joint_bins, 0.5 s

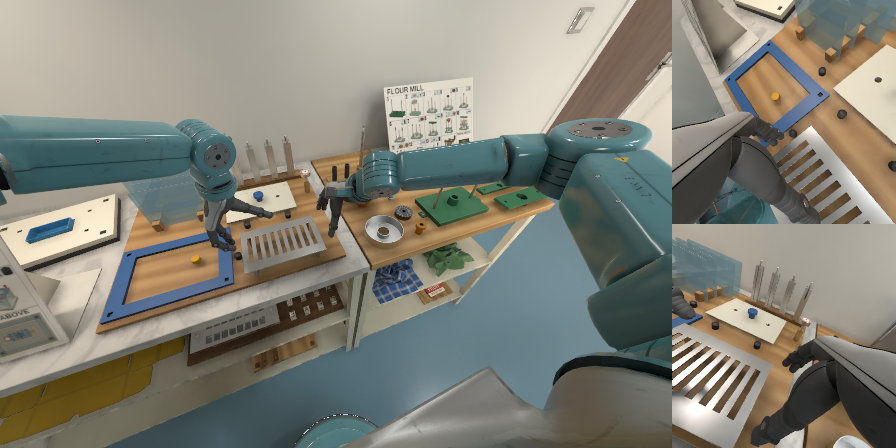R joints 100 50 -105 109 52 -48 88, 559 -163 94, 1 35 -94, 100 -8 -2, 90, tips 15 -5 124, 21 99 126, 4 99 125. L joints 117 6 -120 73 110 -73 152, 564 26 122, 8 -51 -85, -1 -86 51, 96, tips 15 12 123, 21 -106 124, 4 -106 125. Torso joints 269. Base. Head -22 46. Camera 158 -30 505, 65 -26 -72, -37 -93 0

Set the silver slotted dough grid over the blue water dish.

124 128 128 127 127 135 127 238 128 128 128 128 128 128 128 128 128 127 129 128 129 127 130 129 255 128 128 128 128 128 128 128 128 128 128 128 128 128 128 128
